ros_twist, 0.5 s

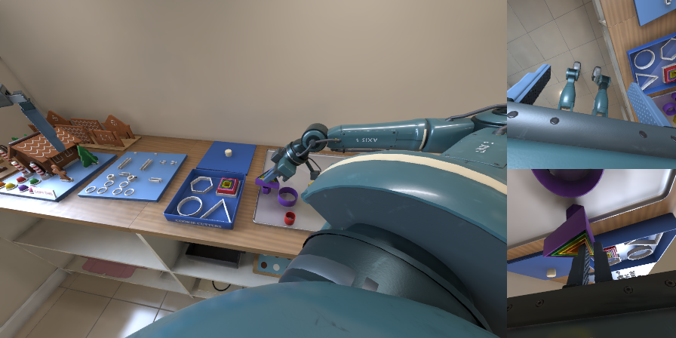R 345 -393 88, 49 26 -83, -47 88 0, 9. L 511 57 323, 0 0 -100, 0 -100 0, 110. Base. Head -46 40. Camera 88 -61 479, 53 -55 -64, -72 -70 0

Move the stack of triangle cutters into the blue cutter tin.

right_twist: {linear: {x: 0.050, y: 0.236, z: 0.004}, angular: {x: 0.00, y: 0.00, z: 0.16}}
right_gripper: {position: 0.008}
left_twist: {linear: {x: 0.000, y: 0.000, z: 0.000}, angular: {x: 0.00, y: 0.00, z: 0.00}}
left_gripper: {position: 0.110}
cmd_vel: {linear: {x: 0.000, y: 0.000}, angular: {z: 0.000}}
head: {pan: 0.00, tilt: 0.00}
